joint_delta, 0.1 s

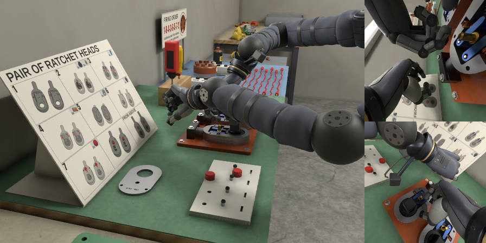R joints 72 58 -79 120 57 -60 65, 505 -150 52, -8 26 -96, 99 14 -5, 4, tips 17 33 107, 19 61 108, 7 43 74, -9 40 66, -22 39 59. L joints 66 5 -74 68 62 -26 -46, 664 -171 60, 68 -25 -69, 10 96 -26, 5, tips 18 -33 106, 18 -62 108, 7 -44 74, -10 -40 66, -22 -39 59. Torso joints 680. Base. Camera 681 778 422, -6 -93 -37, -100 6 0

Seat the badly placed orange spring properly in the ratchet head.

R500498500500495495507500t500500500i500500500m500500500r500500500l500500500 L500500500500500500500501t500501500i500500500m500500500r500500500l500500500 B500500500
